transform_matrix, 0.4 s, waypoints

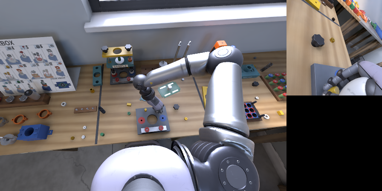R 324 -101 31, -1 0 -100, -71 -71 1, 2, tips 14 32 103, 19 43 105, 3 50 106, -9 36 47. Base. Head -6 63. Camera 115 -8 614, 45 -4 -89, -10 -99 0
matrix: 0.706 -0.708 -0.010 0.324 -0.708 -0.707 0.002 -0.101 -0.009 0.006 -1.000 0.031; gripper: 0.002; thumb: 0.014 0.032 0.103; index: 0.019 0.043 0.105; middle: 0.003 0.050 0.106; ring: -0.009 0.036 0.047
base: 0.000 0.000 0.000
head: -0.100 1.098

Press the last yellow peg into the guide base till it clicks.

matrix: 0.707 -0.708 -0.009 0.324 -0.708 -0.707 0.002 -0.101 -0.008 0.006 -1.000 0.033; gripper: 0.006; thumb: 0.014 0.030 0.103; index: 0.020 0.046 0.105; middle: 0.003 0.052 0.106; ring: -0.009 0.036 0.048
head: -0.099 1.096
